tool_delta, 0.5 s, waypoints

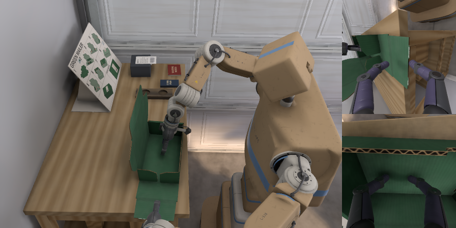R -25 986 882, -21 98 3, -10 1 -99, 42, tips 0 -31 146, 0 27 145. L -40 981 564, 7 64 77, -6 77 -64, 45, tips 0 31 146, 0 -30 147. Base. Camera 1825, 1 67 74, 100 -1 0

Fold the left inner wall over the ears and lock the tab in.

R502501508499500500518t500497502i500515503 L499471503500500501501t500500499i500500500 B500500500
